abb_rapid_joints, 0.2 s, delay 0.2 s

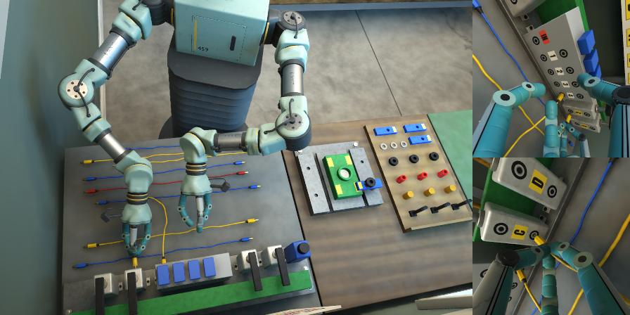R joints 82 26 -108 82 34 -53 -76, 741 -132 48, 83 10 -54, -54 -7 -84, 0, tips 0 -9 145, 8 1 150, -7 0 149. L joints 93 10 -111 98 67 -103 -27, 645 36 120, 81 17 -56, 51 27 82, 38, tips 0 47 147, 15 -9 147, -15 -9 146. Torso joints 372. Base. Camera 906 54 1134, -44 6 -90, -13 98 13
T_ROB_R: MoveAbsJ [81.6,26.5,-107.9,81.5,33.5,-52.8,-76.3], vmax, fine, tool0;
T_ROB_R: g_MoveTo 0.4;
T_ROB_R: Set_thumb [0.0,-9.4,145.2];
T_ROB_R: Set_index [8.0,1.3,149.7];
T_ROB_R: Set_middle [-7.1,0.4,149.0];
T_ROB_L: MoveAbsJ [92.7,10.4,-110.9,97.9,66.6,-103.3,-26.6], vmax, fine, tool0;
T_ROB_L: g_MoveTo 38.4;
T_ROB_L: Set_thumb [0.0,46.8,146.7];
T_ROB_L: Set_index [15.1,-9.0,146.7];
T_ROB_L: Set_middle [-14.9,-8.6,146.2];
Set_torso [372.5];
Set_base [0.0,0.0,0.0];

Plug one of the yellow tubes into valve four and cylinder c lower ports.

T_ROB_R: MoveAbsJ [81.2,24.8,-108.1,78.5,33.7,-51.1,-77.3], vmax, fine, tool0;
T_ROB_R: g_MoveTo 0.0;
T_ROB_R: Set_thumb [0.0,-7.2,143.7];
T_ROB_R: Set_index [-7.2,-3.8,141.2];
T_ROB_R: Set_middle [6.2,-3.8,141.5];
T_ROB_L: g_MoveTo 38.7;
T_ROB_L: Set_thumb [0.0,47.0,146.6];
T_ROB_L: Set_index [15.1,-9.1,146.7];
T_ROB_L: Set_middle [-15.0,-8.6,146.1];
